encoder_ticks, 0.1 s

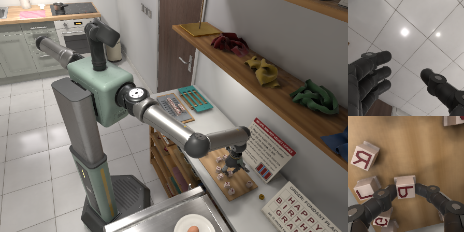R joints 97 98 -112 86 -72 -2 111, 331 -678 73, 5 -4 -100, 84 -54 7, 18, tips 0 -19 145, 23 97 134, 0 17 146, -23 96 135. L joints 46 98 -88 84 -50 10 0, 250 698 -4, -1 0 -100, -19 98 1, 40, tips 0 29 145, 23 -28 147, 0 -28 147, -23 -28 147. Torso joints 802. Base. Camera -474 -857 1104, 60 45 -66, 64 -76 6
3157,3164,777,3030,1228,2030,3317,18,0,-19,145,23,97,134,0,17,146,-23,96,135,2574,3166,1047,3000,1484,2157,2049,40,0,29,145,23,-28,147,0,-28,147,-23,-28,147,802,0,0,2048

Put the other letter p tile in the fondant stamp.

3165,3172,811,3038,1185,2024,3309,3,0,-3,139,23,91,139,0,-7,136,-23,90,139,2574,3166,1047,3000,1484,2157,2049,40,0,29,145,23,-27,147,0,-27,147,-23,-27,147,802,0,0,2048
